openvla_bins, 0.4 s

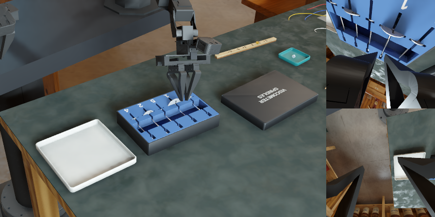R -371 -103 976, -8 81 58, 73 -34 59, 66. L 54 -31 1160, 4 99 10, 78 -9 62, 14. Camera 744, 3 -80 -60

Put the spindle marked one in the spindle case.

128 128 128 128 128 128 255 103 70 118 147 143 111 252
